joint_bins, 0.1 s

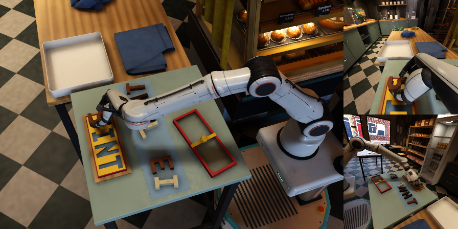R joints 13 40 77 -74 55 128, 809 -318 916, 56 -17 -81, -28 -96 1, 32, tips 22 30 177, 21 102 178, 9 64 89, -14 60 79, -31 60 72. Torso joints 430. Base. Camera 783 479 1995, -19 -54 -82, -95 31 2

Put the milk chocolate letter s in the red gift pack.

128 128 129 127 127 129 31 128 128 128 128 128 128 128 128 128 128 128 128 128 128 128 128 128 128 128
